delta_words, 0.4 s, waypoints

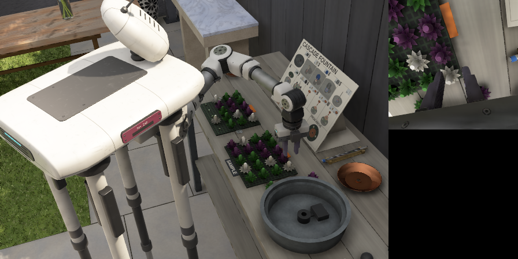R 244 1063 1231, -1 100 0, 98 1 18, 30. Base. Camera 1959, -6 60 80, 99 10 0

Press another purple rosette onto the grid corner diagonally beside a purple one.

R right 56 down 8 near 73 ccw 3 B500500500
